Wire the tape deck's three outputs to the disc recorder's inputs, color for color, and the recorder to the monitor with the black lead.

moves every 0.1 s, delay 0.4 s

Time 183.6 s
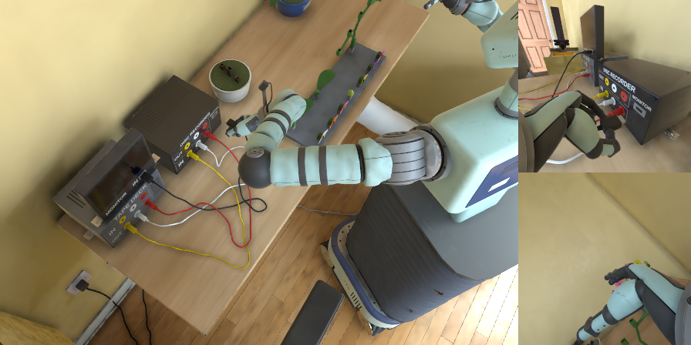C563 R610711498408489463466481592081t513490603i518589604m503590605e711757456 L479774430447572545563499577010t514479591i515449592m505462553e499716364

hold
L501498499
hold
L500498500
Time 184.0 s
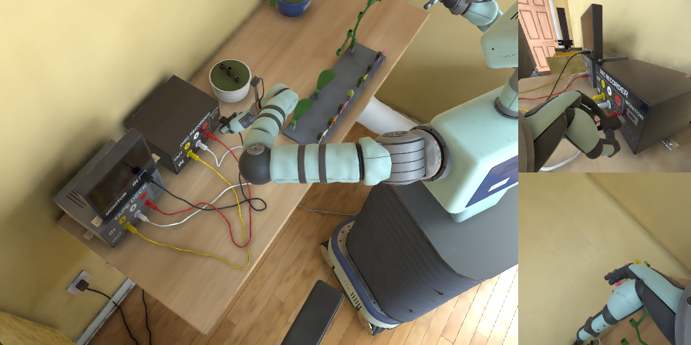C563 R610711498408489463466481592081t513490603i518589604m503590605e711757456 L474774433445572543560499580010t514479591i515449592m505462553e499716366

L498498502499500500500
L496498504
L495498504
L496498503
L496498503
L497498502
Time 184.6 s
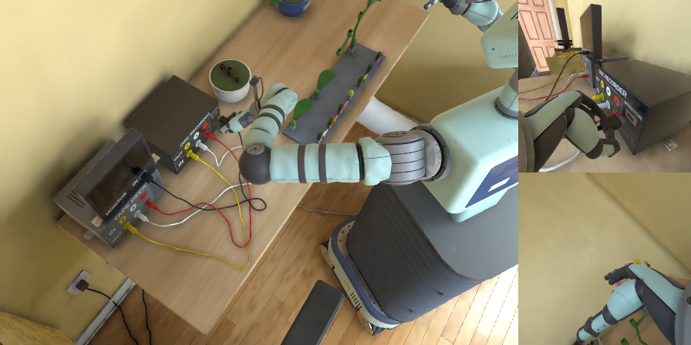C563 R610711498408489463466481592081t513490603i518589604m503590605e711757456 L474774433445572543560499580010t514479591i515449592m505462553e499717367

L498498502
L497498502t500497498i501506497
Lt500496498i501507496
Lt501495498i502508496
